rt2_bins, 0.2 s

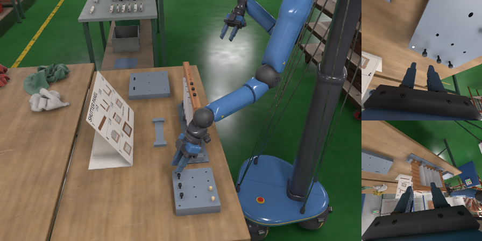R 403 -163 341, 25 69 -68, -94 34 0, 45. L 427 616 111, 36 34 -87, -68 73 0, 30. Base. Camera 121 1463 982, 26 -77 -59, -95 -31 -2

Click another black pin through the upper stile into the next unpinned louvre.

0 128 128 128 128 128 128 133 128 129 127 128 128 128 173 128 128 128
